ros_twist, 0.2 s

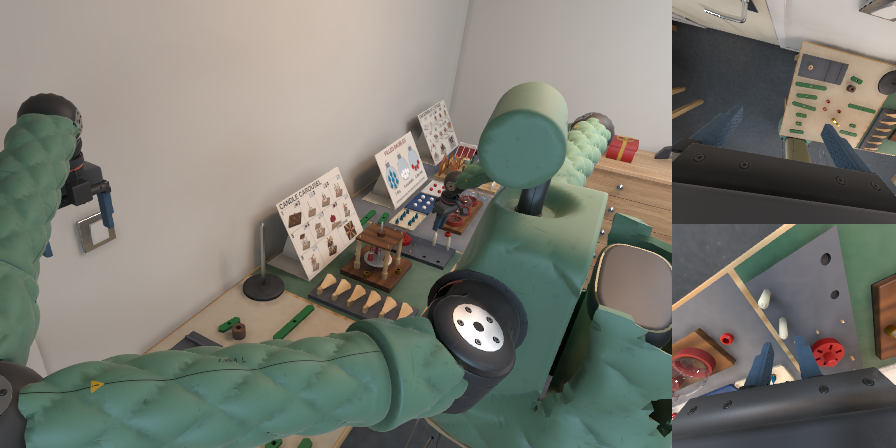R 442 -882 109, 17 -4 -98, 25 97 0, 30. L 742 362 575, 0 0 -100, 0 -100 0, 110. Base. Camera -8 764 1051, 42 -75 -50, -85 -52 6

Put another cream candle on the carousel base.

right_twist: {linear: {x: 0.003, y: -0.001, z: -0.024}, angular: {x: 0.00, y: 0.00, z: 0.00}}
right_gripper: {position: 0.030}
left_twist: {linear: {x: 0.000, y: 0.000, z: 0.000}, angular: {x: 0.00, y: 0.00, z: 0.00}}
left_gripper: {position: 0.110}
cmd_vel: {linear: {x: 0.000, y: 0.000}, angular: {z: 0.00}}
